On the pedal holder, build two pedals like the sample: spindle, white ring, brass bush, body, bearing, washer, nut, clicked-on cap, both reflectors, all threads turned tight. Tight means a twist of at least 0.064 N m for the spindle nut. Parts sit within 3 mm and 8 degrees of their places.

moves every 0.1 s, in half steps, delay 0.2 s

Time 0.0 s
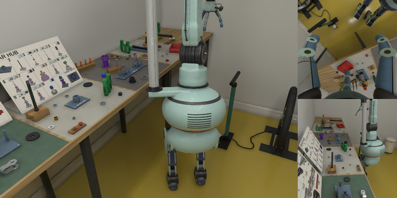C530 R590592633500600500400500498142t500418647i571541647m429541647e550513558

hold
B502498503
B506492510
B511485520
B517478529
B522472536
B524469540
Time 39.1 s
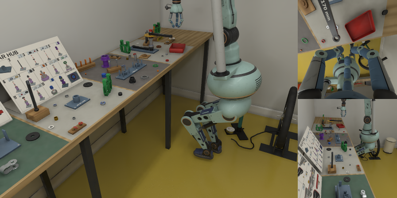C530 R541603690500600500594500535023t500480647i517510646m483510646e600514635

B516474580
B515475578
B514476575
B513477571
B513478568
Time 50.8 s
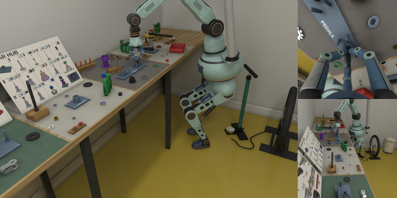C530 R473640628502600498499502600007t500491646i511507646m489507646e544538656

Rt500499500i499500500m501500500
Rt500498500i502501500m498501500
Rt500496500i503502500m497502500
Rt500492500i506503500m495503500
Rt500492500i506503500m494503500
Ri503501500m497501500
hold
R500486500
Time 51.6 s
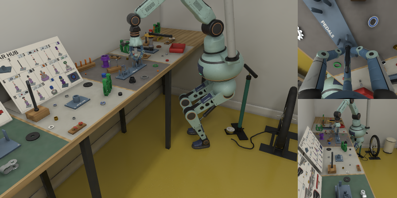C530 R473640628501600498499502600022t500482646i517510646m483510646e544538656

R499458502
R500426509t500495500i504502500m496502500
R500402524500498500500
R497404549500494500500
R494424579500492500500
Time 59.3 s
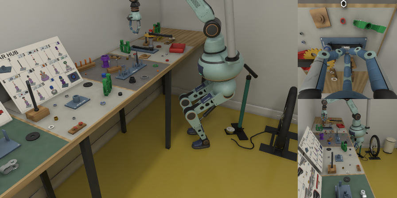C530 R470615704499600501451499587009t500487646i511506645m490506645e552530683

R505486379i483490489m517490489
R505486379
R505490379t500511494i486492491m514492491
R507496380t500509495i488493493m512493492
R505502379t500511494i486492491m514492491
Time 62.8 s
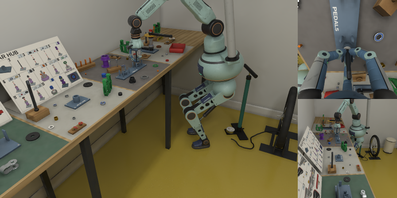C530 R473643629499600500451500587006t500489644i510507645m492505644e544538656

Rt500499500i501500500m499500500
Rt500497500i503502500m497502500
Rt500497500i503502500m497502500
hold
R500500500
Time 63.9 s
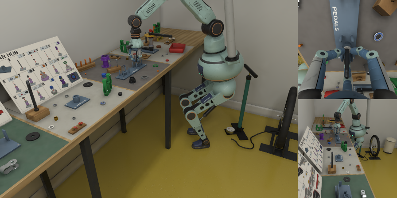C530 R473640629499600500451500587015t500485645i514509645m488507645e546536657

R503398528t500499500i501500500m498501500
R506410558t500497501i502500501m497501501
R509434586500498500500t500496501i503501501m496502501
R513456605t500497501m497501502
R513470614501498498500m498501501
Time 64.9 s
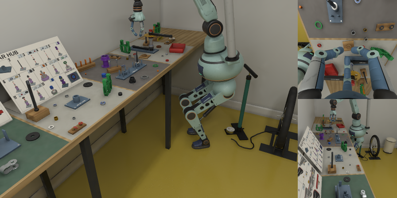C530 R479607669499600500450500586023t500481646i517510646m483510646e563522673

R514482617503498499500
R514482617503498499500
R513482614
R514486617502498501500
R514506617
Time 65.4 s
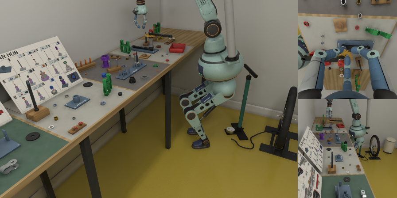C530 R483602700499600499448500585023t500480646i517510646m483510646e565521680

R514526612501498498500
R511542609
R510550606503498499500
R514552603
R512548598
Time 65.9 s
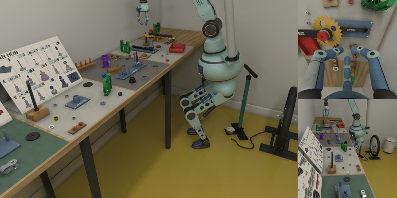C530 R487607731500600499447501584023t500480646i517510646m483510646e559526691

R509538579502498501500
R506530558
R504516530
hold
hold
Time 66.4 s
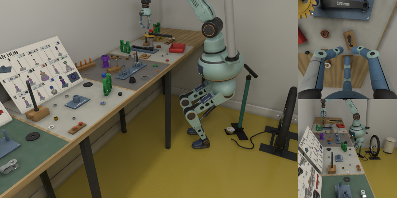C530 R489618752500600500445500584023t500480646i517510646m483510646e554532701

hold
R500500500
hold
R495510496
R486526487
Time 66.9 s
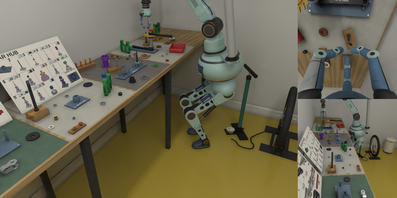C530 R489618753500600500445500584023t500480646i517510646m483510646e555532701

R484548486
R489564490
R495570496
R498564499
R500554500
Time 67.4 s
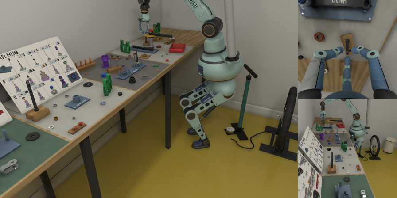C530 R487631750500600500445500584023t500480646i517510646m483510646e550535702

R500538500
R500524500
R500510500
hold
hold
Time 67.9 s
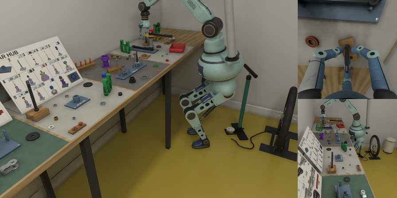C530 R486640750500600500445500584023t500480646i517510646m483510646e548538704

Rt500504500i497498500m504498500
hold
Rt500504500i497498500m504498500
Rt500504500i496498500m504498500
Rt500504500i496498500m504498500
Rt500504500i496498500m504498500
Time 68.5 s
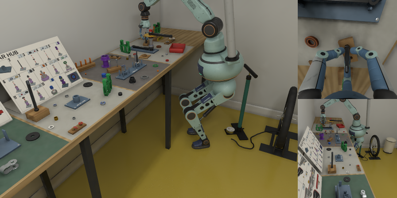C530 R486640750500600500445500584015t500485646i513508646m487508646e548538703

Rt500504500i496497500m504497500
Rt500499500i496497500m499500500
Rt500503498i496497497m505497497
Rt500510495i489493493m513492492
Rt500512494i487493491m516491490
Rm514492491
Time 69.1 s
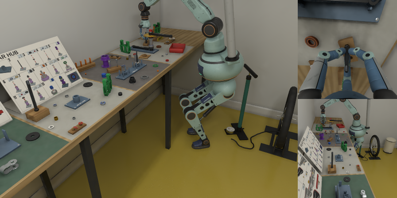C530 R486640750500600500445500584008t500487646i509506646m490506646e548538703

hold
hold
R500480500
R500460500
R500440500
R500430500t500511494i487492492m514491491
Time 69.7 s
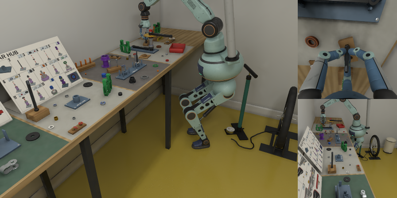C530 R486637750500600500445500584007t500488646i509506646m490506646e549537703

R500434500t500513493i485491490m516490489
R500448500t500514492i484490489m518489488
R500470500t500515492i483490488m519488487
R500490500
hold
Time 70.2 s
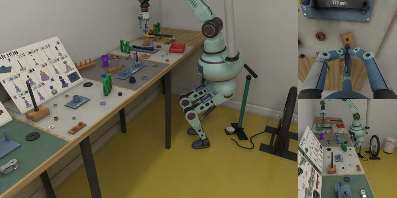C530 R487622750500600500445499584006t500488646i509505646m491506646e553533700

hold
hold
B500502499
B499505496
B498508493
B498511489
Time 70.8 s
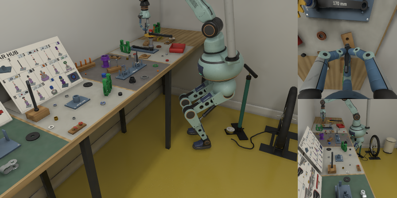C530 R487621750500600500446500584006t500488646i509505646m491506646e553533700

B497514487
B496517484
B496520481
B496522479
B495525477
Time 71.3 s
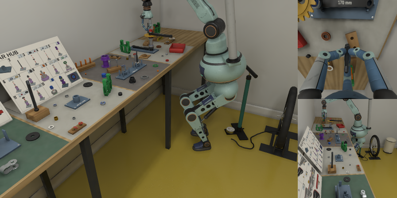C530 R494621748500600500450500587006t500488646i509505646m491506646e557533694

B495527474
B495529472
B494532470
R500500500 B493534468
B493536467
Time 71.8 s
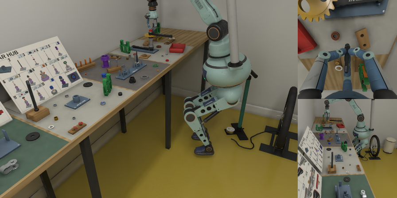C530 R505621743500600500459500591006t500488646i509505646m491506646e563533683

B494537466
B494537465
B493538464
B493539463
B493540463
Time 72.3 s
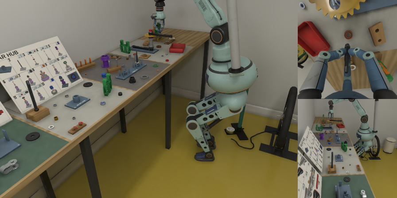C530 R519621734500600500471500596006t500488646i509505646m491506646e569533668

B493540463
Rm518487487 B493539463
B493539462
B493538464
B493538465
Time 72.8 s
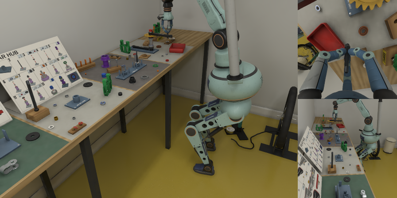C530 R534621723500600500485500599006t500488646i509505646m490505646e573533650

B493537466
B493536467
B494534468
B494532470
B494529472
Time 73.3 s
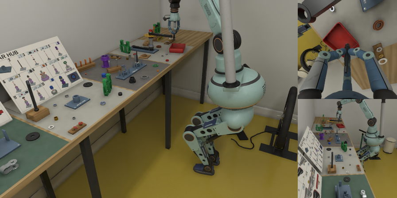C530 R545621711500600500498500600006t500488646i509505645m490505646e575533634

B495527474
B495525476
B496522479
B496519482
B497517485
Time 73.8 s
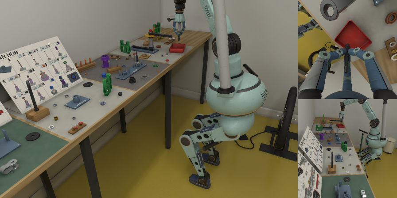C530 R552621702500600500508500600006t500488646i509505645m490505646e575533622

B497514487
B498511490
B498508493
B499504496
Ri484489489
